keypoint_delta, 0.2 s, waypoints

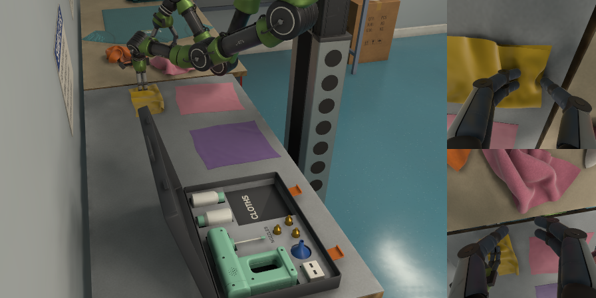R -262 736 1932, 2 100 0, 98 -2 18, 42, tips 0 -30 146, 12 29 146, -12 29 146. L -355 864 1767, 0 100 -2, -29 2 96, 33, tips 0 40 146, 12 -9 147, -12 -10 147. Base. Camera 884, 0 56 83, 100 0 0

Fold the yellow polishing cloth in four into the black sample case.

R500500500496500499504500501t500500500i500500500m500500500 L502498506502502498504499489t500500500i500500500m500500500 B500500500
